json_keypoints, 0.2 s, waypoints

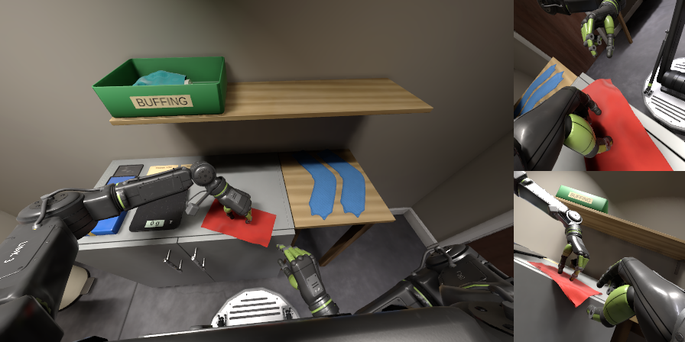R 249 -90 827, 71 42 -57, 60 6 80, 21, tips 15 22 124, 15 71 125, 6 44 74, -10 40 66, -21 39 60. L 383 32 815, 1 1 -100, 37 93 1, 26, tips 15 -18 125, 15 -75 125, 7 -43 74, -10 -40 66, -21 -39 60. Base. Camera 100 -7 1380, 67 -5 -74, -8 -100 0
{"right": {"points": [164.3, -140.4, 895.4, 236.7, -91.1, 811.0, 261.3, -88.5, 843.4], "thumb": [14.8, 21.8, 124.5], "index": [14.8, 71.5, 125.4], "middle": [6.5, 43.6, 74.3], "ring": [-9.9, 40.1, 66.3], "little": [-21.3, 38.8, 59.6]}, "left": {"points": [381.7, 31.2, 935.2, 391.1, 53.2, 815.4, 374.0, 10.6, 815.0], "thumb": [14.8, -18.3, 124.6], "index": [15.0, -75.2, 125.0], "middle": [6.6, -43.3, 73.8], "ring": [-9.9, -40.1, 66.2], "little": [-21.3, -38.9, 59.6]}, "base": [0.0, 0.0, 0.000]}

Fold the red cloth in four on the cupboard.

{"right": {"points": [164.1, -140.2, 895.4, 236.7, -91.0, 811.0, 261.2, -88.3, 843.5], "thumb": [14.9, 21.6, 124.5], "index": [14.5, 71.7, 125.4], "middle": [6.4, 43.5, 74.2], "ring": [-9.9, 39.9, 65.7], "little": [-20.7, 39.0, 59.3]}, "left": {"points": [381.5, 31.2, 932.5, 390.8, 53.2, 812.7, 373.8, 10.7, 812.3], "thumb": [14.8, -18.4, 124.6], "index": [15.0, -75.3, 125.6], "middle": [6.6, -43.2, 73.8], "ring": [-9.9, -40.1, 65.8], "little": [-20.7, -38.9, 58.9]}, "base": [0.0, 0.1, 0.000]}
